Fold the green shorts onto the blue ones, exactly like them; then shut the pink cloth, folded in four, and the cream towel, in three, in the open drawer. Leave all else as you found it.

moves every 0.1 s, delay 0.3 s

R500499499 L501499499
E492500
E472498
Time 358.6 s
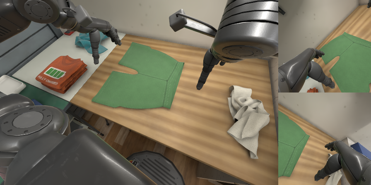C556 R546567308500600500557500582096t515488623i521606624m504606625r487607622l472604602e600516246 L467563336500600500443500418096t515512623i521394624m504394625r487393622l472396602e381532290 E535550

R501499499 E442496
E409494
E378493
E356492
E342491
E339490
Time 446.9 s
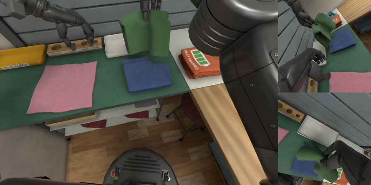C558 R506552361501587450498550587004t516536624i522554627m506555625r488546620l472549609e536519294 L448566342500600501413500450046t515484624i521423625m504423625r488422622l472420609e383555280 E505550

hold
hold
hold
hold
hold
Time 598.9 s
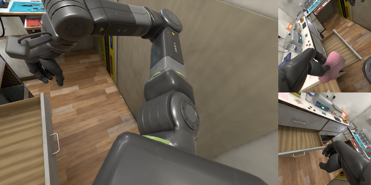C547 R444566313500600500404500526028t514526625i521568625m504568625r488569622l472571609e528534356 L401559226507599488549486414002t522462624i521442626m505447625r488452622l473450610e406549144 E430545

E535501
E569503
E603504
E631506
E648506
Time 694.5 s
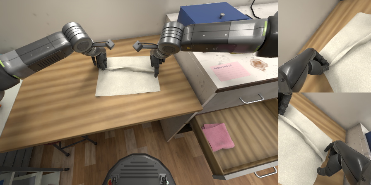C556 R518602348501599489488511599035t515512625i515581626m506543574r490540566l479539559e591530296 L456606357499599489489489401000t515460625i522449626m504454625r487453622l472451610e394558286 E500548

R499502499505501500500t501525496i502473495m500500497r500500497l500500498e499499500 L500501498505500500500
R499502499505500501500t500502500i500499500m500499500r501500500l500500501 L500501498504500500500
R500502498504500501500t500489501i499513501 L500501498504500500500
R501503498503500500500t499485502m500500502r500500502 L500501498503500499500
R501502499 L500501499502500500500
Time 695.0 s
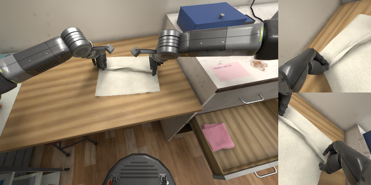C556 R517603349500600496489504599010t516529623i517563623m506544572r490540564l479539558e591531296 L456606357499600497489496401000t515460625i522448626m504454625r487453622l472451610e392559284 E500548

R501501500502500500500 L500501499502500500500
hold
R500499499
hold
hold
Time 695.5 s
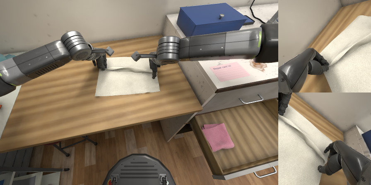C556 R518605349500600500489500599033t515514625i515580625m506544574r490540566l479539560e591532296 L456606357500600501490500401000t515460625i522448626m504454625r487453622l472451610e391560283 E500548

hold
R501501499501500500500
R501503499503500500500
R501505499504500501500
R500506499505500501500
R500505499
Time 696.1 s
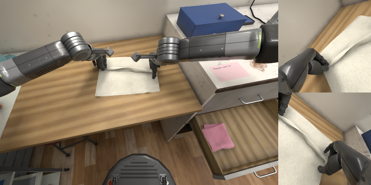C556 R518606349500600502489498599033t515514625i515580625m506544574r490540566l479539560e591532296 L456606357500600501490501401000t515460625i522448626m504454625r487453622l472451610e391560283 E500548

R500503499502500500500
R501503499t501500500
hold
R501502499t502500500
R501501499
hold
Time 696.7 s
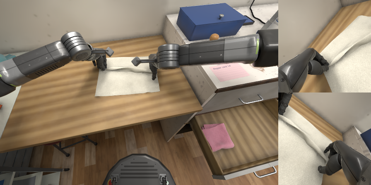C556 R518607349499600505489495599033t514514624i515580625m506544574r490540566l479539560e592534296 L456606358500600501490501401000t515460625i522448626m504454625r487453622l472451610e391560283 E500548

hold
Rt502497500i500503500 Li496528485
R500501501t502490500i500509500 L501501500t504467482i497518491m500503496r499494500l499495500
R500501502t502482499i500514500 L501501501501500500500t501494495i499498498m500487500r500486501l498487501
R500500502t502476498i500516500 L501501502t500515500i499484500m500479501r499478500l499480501
R500501502t501479497 L501500503t500520500i498481499m501482501r500483500l501485500
R500500502t500486498 L501499503501500500500t501521501i498481499m501482500r501490499
R500499503 L501499502502500500500t500509500i498487499m501487500l502495499
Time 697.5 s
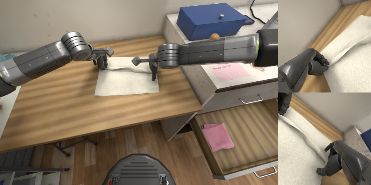C556 R517607350499600505489495599056t516498624i515595625m506544574r490540566l479539560e592534296 L456607358500600501490501401001t515460623i522444625m504443624r487440623l470438611e392560283 E500548

R500499503t499499500 L501499502t500501500i499496500m501490500l501496499
R500500503t499502501 L501499502502500500500i501502501m500495501r500499500
R500501502t498507502 L501500502i501505501m500498501
R500501503t498509502 L501500502m499501501
R500501503t499510502 L500501503501500500500t500497500i500501500m499497500r500501500l500501500
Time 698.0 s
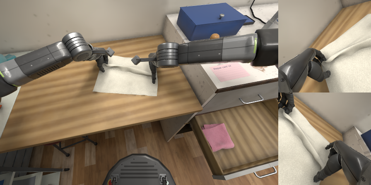C556 R517607351499600506489494599072t516484622i515600625m506544574r490540566l479539560e591534296 L457606360500600503490503401038t515477624i520426625m505424625r488430622l473427609e392561284 E500548

R500501503t499510502 L501501503502500500500t501487498i500506499m499502500l500502500
R501501503t500509502 Lt502478494i500511497m500505499r500502500
R501501503t500508501 L501501500t502480494i500511497m500506499r500502500l500502500
Rt500506499 Lt500491498i500506499r500503500l500503500
R500502500t500501497 Lt499503502i500500501m500502501r500503500l500504500
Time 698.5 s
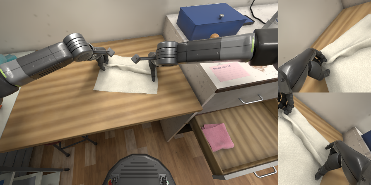C556 R517607353499600505489495599064t515493623i515600625m506544574r490540566l479539560e590534297 L457607361500600506490506401014t517461621i521436624m504428624r488431622l473429609e392561284 E500548

Rt500498497 Lt499507503i500499501m500500501r500503500
L500500499t499507503i500498501m500500501r500503500l500503500
Rt500498500 Lt499505502m500500501r500503500
Rt500498501 Lt499504501i500498501l500502500
Rt501498501 Lt500503501r500502500l500502500
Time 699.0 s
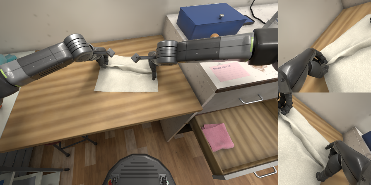C556 R517607354499600505489495599063t514493621i515600625m506544574r490540566l479539560e590534297 L457607361500600506489506401013t516462622i521438624m504431624r488435622l473433609e392561284 E500548

Rt501498501
Rt501499501 Lt500502501
Rt501501501
Rt501503501
Rt501508501i500497500
R501500499t501513501i500492500 L500500499499500500500t500504500i500497500r500498500l500498500
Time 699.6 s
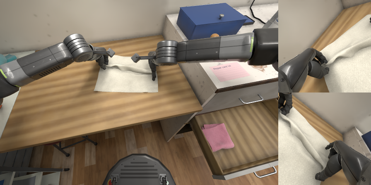C556 R517607354499600505489495599066t514491623i515600625m506544574r490540566l479539560e590534297 L457607361500600506489506401018t515466624i521437625m504431625r488438622l472436609e392561284 E500548

R501498499t501516501i500488500 L500498499t500508501i500494501m500498501r500493500l500493500
R501495500500500500500t501515501i500488500 L500494500498500500500t500511501i500492501m500497501r500490500l500490500
R500491499499500500500t500514501i500488500 L499490500497500500500t500510500i500493500l500492500
R500486499498500500500t500513500i500488500 L499486500497500500500m500497500
R501483498497501499500t500504500i500496500l500500499 L499484499496500500500i500499500m500499500
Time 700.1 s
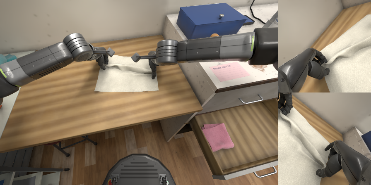C556 R517606353499600505489495599044t515506624i515587625m506544574r490540566l479539560e590534297 L457606361500600505489505401028t515473625i521431626m504430625r488431622l472429609e392561284 E500548

R501483498496501499500t501517497i501484497m500500498r500500498l500500498 L499483498496500500500
R501484497496500499500t500500499i500497500m500500501r500501500l501500500 L498483498496500500500
R502485496496500500500t500501500i500498500m500500501r500500501 L498484496496500500500
R503485494496500500500i499505501m500500501r500500501l500500501 L498484494496500500500
R504486492495500500500t500499501 L499486490495500501500
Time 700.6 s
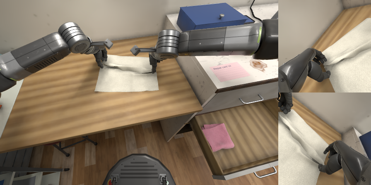C556 R517600353500600500490500599018t516524623i516570624m506543573r490540565l479539559e590530296 L456600361500600499489499401037t515479624i521428626m504427626r488427622l472425609e393557285 E500548

R504486491495500500500i500501500 L498487488495500501500
R505488491496500499500 L498488488496500501500
R505490491497500499500 L498490489497500500500
R503493493498500500500 L499493492498500500500
R502495495 L500495494
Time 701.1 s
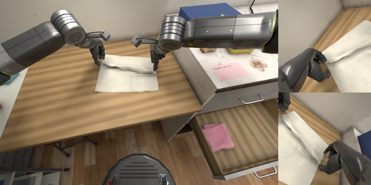C556 R519594349501600492490508599025t515519625i515574625m506543574r490540566l478539560e592526294 L455594356499600491490491401037t515479624i521428626m504427626r488427622l472425609e392554285 E500548

R501498497499500500500
L500498498
hold
hold
Rt500499500i500501500
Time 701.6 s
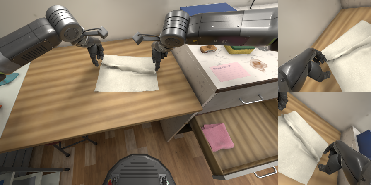C556 R520592347501600490490510599025t515519625i515574625m506543574r490540566l478539560e593525294 L454592354499599489490489401037t515479624i521428626m504427626r488427622l472425609e392553285 E500548

Rt500494501i500508502m500500508r500500503
Rt500483501i502519502m499507529r499500521l502496510
Rt500474499i505523500m498535546r497523548l500507535
Rt500475498i503519498m498555540r495550551l495538547
Ri502513497m499548520r498564530l491566530
Ri502507498m499530504r500540508l493551509
Rm500514499r502521498l498527495
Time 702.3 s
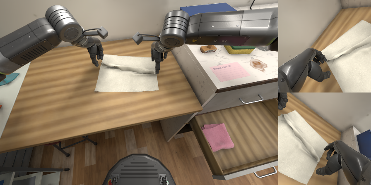C556 R520592347501600490490510599077t515495624i519599626m505574622r488560615l478546597e592525294 L454592354499599489490489401037t515479624i521428626m504427626r488427622l472425609e392553285 E500548

Rr501508499l500511495
hold
Rm500501500
hold
hold
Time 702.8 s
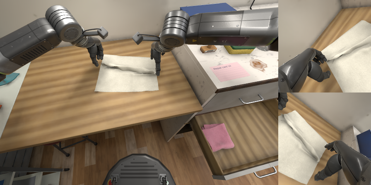C556 R520592347501600490490510599096t515488623i521604625m504606625r488607622l472603603e592525294 L454592354499599489490489401037t515479624i521428626m504427626r488427622l472425609e392553285 E500548

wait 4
R501499498t500511502i500495501m500494500r500494500l500496502 L500499498i500501500m500501500r500503500l500503500
R500499496t500517502i500489501m500488500r500489500l501492504 L501499496t501492499i500505499m500503499
R500499494501500500500t500516501i500490500m500488500r500489500 L501499493t500498501i500503500m500503500r500502500l500502500
R500498492t500512500i500494499m500488500r500489500l500495503 L501498490501499500500t500495500i500503500m500502500
R500499490t500511500i500493499m500488500r500489500l500494503 L501498488t501487497i500508498m500504499
R500499488502500500500t500513500i500490500m500488500r500489500l500492503 L502499486502499500500t500501500i500499500m500501500
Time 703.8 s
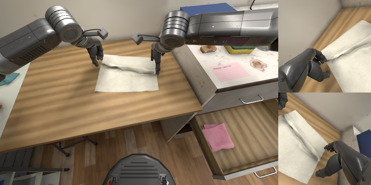C556 R520592346501600491490509599074t515505625i521592626m504594625r488595622l472597606e593525294 L454592353499599489490489401030t515475624i521431625m504430625r488430622l472428609e391553284 E500548

R499500488t500513500i500489500m500488500r500489500l500489502 L502500485
R500499488502501501500t500510500i500489500m500488500r500488500l500489501 L501500484502500500500i500495501
R499500489t500507500i500489500m500488500r500488500l500488500 L501500485m500499500
R500500489502500500500t500501500i500493500m500495500r500495500l500489500 L501500485502500500500t500501500e494498494
R499500489502500500500t500502500i500494500m500496500r500495500l500496500 L502500486
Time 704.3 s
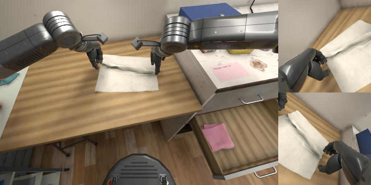C556 R519592342501600493490507599043t515520625i521579626m504577625r488579622l472584609e594525293 L455592347500600492491492401029t515475624i521431625m504431625r488430622l472428609e388554281 E500548

R500500489t500502499i500497499m500499500l500496500 L502500486502500500500
R499501489t501511497i500494498m500496499 L501500486
R500501490502500500500t500502500i500498500m500499500 L501501486501499500500
R500501490t500506499i500496500m500498500 L501501487501499500500
R500502490t499495501i500502501m500501500 L501502487502500500500
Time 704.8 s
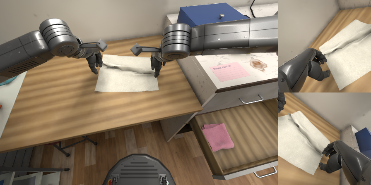C556 R519593337500600495491505599024t516529623i521568624m504568625r488570622l472573609e595524292 L455593340500600495491495401030t515476624i521431625m504431625r488430622l472428609e385554278 E500548

R500503491501500500500m500501500e498497500 L501502487502500500500
R499505491e500498500 L501503487
R499505491502500501500 L501505488501500500500
R500506491 L501506488
R500508491502500500500 L502509488502500500500
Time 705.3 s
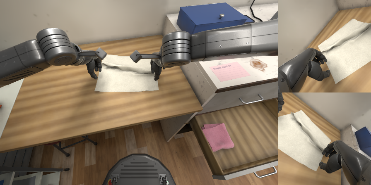C556 R518594333500600498491502600029t515525624i521569625m504569625r488570622l472572609e596524292 L455594335500600497492497400030t515476624i521431625m504431625r488430622l472428609e383555276 E500548

R500508492 L501508488
R500509492501500500500 L501509489
R500510493501500500500 L501509489501500500500
R500509494 L501509490
R500508495501500500500 L501508492502500500500
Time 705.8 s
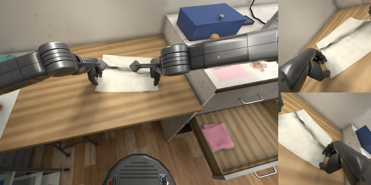C556 R518599330500600500491500600029t515525624i521569625m504569625r488570622l472572609e596526293 L456598330500600500492500400030t515476624i521431625m504431625r488430622l472428609e381557273 E500548

R500505496 L500505494
R501503497 L501503496
hold
hold
hold
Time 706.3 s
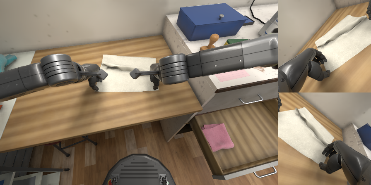C556 R518602328500600501491499600029t515525624i521569625m504569625r488570622l472572609e595529293 L456602327500600502492502400030t515476624i521431625m504431625r488430622l472428609e380559271 E500548

R500499499
hold
R500502499 L500502499
R501507499 L500507499
R501512499 L500512499
R501514499 L501514499
R500512499501500500500 L501512499
R500508499 L501508499
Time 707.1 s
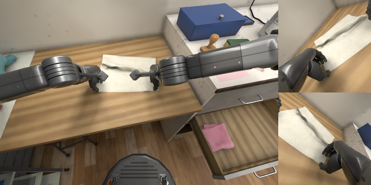C556 R518604328500600501491499600029t515525624i521569625m504569625r488570622l472572609e595530294 L456604327500600501492501400030t515476624i521431625m504431625r488430622l472428609e380560271 E500548

R500505499 L500506499
L500504500
R501504500t501499501
R501503499m500501501 L500503500t500500501
R501502499t502499501i501500500
